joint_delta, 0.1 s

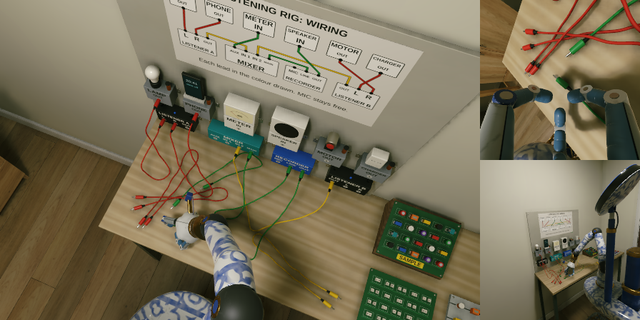R joints -141 -29 -126 132 24 28 75, 385 185 37, -3 56 -83, 5 -83 -56, 26, tips 0 -21 133, 18 10 132, -18 10 133. Torso joints 461. Base. Camera 199 -93 1282, 35 13 -93, 38 -92 1

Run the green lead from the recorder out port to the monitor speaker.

R488496496496498495506499t500501500i500499500m500500500 B500500500
